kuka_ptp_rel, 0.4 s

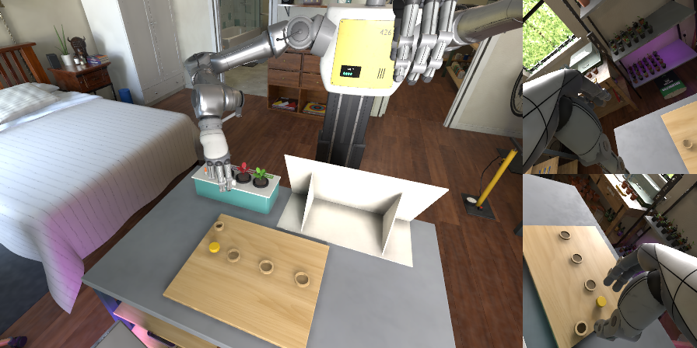R joints 17 71 -25 120 60 -57 19, 577 -388 202, -1 0 -100, 90 43 -1, 52, tips 13 17 134, 26 85 136, 7 85 135, -11 43 71. L joints 103 35 -62 94 71 -97 78, 675 -35 573, 0 0 -100, -100 0 0, 104, tips 9 10 133, 25 -112 135, 6 -113 135, -11 -113 131. Torso joints 916. Base. Camera 1154 -154 681, -78 -17 -60, -21 98 0

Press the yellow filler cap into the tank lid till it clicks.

R: PTP_REL {A1 10.24, A2 -9.10, A3 -6.34, A4 -17.78, A5 1.26, A6 1.27, A7 -9.47}
R: GRIP(41.2)
R: SET_thumb({thumb_x 0.3, thumb_y 3.7, thumb_z -0.5})
R: SET_index({index_x 0.0, index_y -4.1, index_z -0.5})
R: SET_middle({middle_x 0.1, middle_y -2.2, middle_z -0.5})
R: SET_ring({ring_x 0.0, ring_y 0.0, ring_z -1.2})
L: PTP_REL {A1 0.06, A2 -0.04, A3 0.01, A4 0.06, A5 0.02, A6 -0.07, A7 0.09}
